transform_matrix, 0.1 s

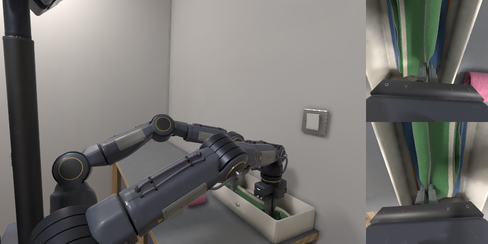R 689 -85 811, 9 0 -100, 100 0 9, 7. L 690 112 812, 8 0 -100, -100 0 -8, 5. Base. Camera 79 -566 1231, 45 88 -14, 89 -45 4
right matrix: 0.005 0.996 0.088 0.689 1.000 -0.005 -0.004 -0.085 -0.003 0.088 -0.996 0.811; gripper: 0.007
left matrix: -0.001 -0.996 0.084 0.690 -1.000 0.001 0.000 0.112 0.000 -0.084 -0.996 0.812; gripper: 0.005
base: 0.000 0.000 0.000

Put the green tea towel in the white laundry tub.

right matrix: 0.005 0.997 0.078 0.689 1.000 -0.005 -0.005 -0.086 -0.005 0.078 -0.997 0.819; gripper: 0.047
left matrix: -0.001 -0.997 0.074 0.691 -1.000 0.001 -0.002 0.112 0.002 -0.074 -0.997 0.819; gripper: 0.045
